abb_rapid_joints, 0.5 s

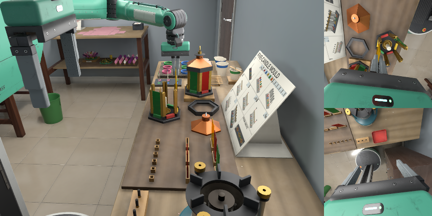R joints 125 67 -101 130 -67 98 -118, 403 -296 433, 0 0 -100, 0 -100 0, 110. L joints 78 63 -84 104 83 -86 -51, 566 371 216, 1 0 -100, -100 2 -1, 2. Torso joints 731. Base. Camera 594 -660 575, -8 89 -45, 100 7 -3
T_ROB_R: MoveAbsJ [124.6,67.4,-101.3,129.5,-66.7,97.6,-117.7], vmax, fine, tool0;
T_ROB_R: g_MoveTo 110.0;
T_ROB_L: MoveAbsJ [77.6,62.8,-83.9,103.6,82.8,-85.9,-50.7], vmax, fine, tool0;
T_ROB_L: g_MoveTo 1.8;
Set_torso [731.4];
Set_base [0.0,0.0,0.0];

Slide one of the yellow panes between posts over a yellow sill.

T_ROB_L: MoveAbsJ [71.1,61.1,-85.7,100.6,78.1,-78.9,-51.1], vmax, fine, tool0;
T_ROB_L: g_MoveTo 0.0;
Set_base [0.0,0.1,0.0];
